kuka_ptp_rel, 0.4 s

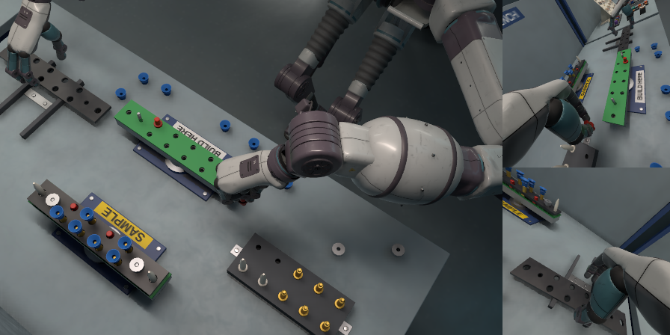R joints 98 65 -44 104 65 -79 28, 790 -416 78, 0 0 -100, 100 5 0, 71, tips 22 12 154, 30 104 155, 6 104 155. L joints 121 52 -67 104 88 -73 4, 774 175 135, 0 2 -100, -69 73 1, 0, tips 21 -45 153, 24 -71 155, 9 -54 81. Torso joints 270. Base. Camera 1088 429 1058, -36 -27 -89, -63 78 2

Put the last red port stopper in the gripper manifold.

R: PTP_REL {A1 0.08, A2 -0.03, A3 0.02, A4 -0.01, A5 0.00, A6 -0.08, A7 -0.01}
R: GRIP(71.0)
L: PTP_REL {A1 3.24, A2 -6.36, A3 -1.53, A4 3.24, A5 -3.26, A6 -1.24, A7 10.33}
L: SET_middle({middle_x 0.0, middle_y -0.9, middle_z -1.3})
